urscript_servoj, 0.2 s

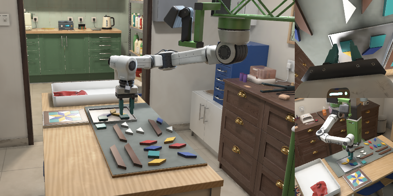R joints 3 75 -85 96 -105 96 -58, 652 346 52, 0 0 -100, 50 87 0, 38. Torso joints 387. Base. Camera -450 1380 565, 66 -70 -28, -72 -69 2
servoj([0.0484, 1.3086, -1.4865, 1.6792, -1.8262, 1.6830, -1.0122])
rq_move(152)
set_torso([0.387])
set_base([0.000, 0.000, 0.0000])

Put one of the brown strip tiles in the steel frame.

servoj([0.0373, 1.2991, -1.4900, 1.7810, -1.8233, 1.7064, -0.8889])
rq_move(172)
set_base([0.000, 0.000, -0.0001])
